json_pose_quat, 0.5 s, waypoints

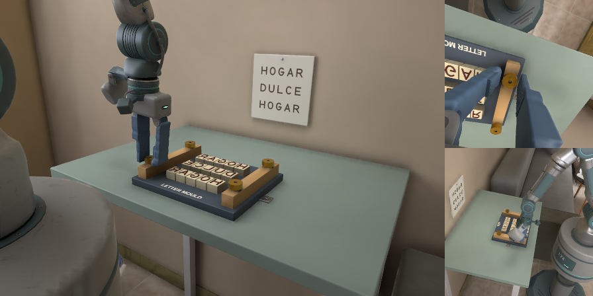R 349 -206 58, 5 4 -100, 73 68 7, 34. Base. Camera -348 -220 311, 92 -22 -32, -22 -97 2
{"arm": {"position": [0.349, -0.206, 0.058], "rotation": [0.015, 0.396, 0.917, 0.029], "gripper": 0.034}, "base": [0.000, 0.000, 0.000]}

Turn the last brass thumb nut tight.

{"arm": {"position": [0.333, -0.202, 0.057], "rotation": [-0.007, -0.179, 0.983, 0.034]}}
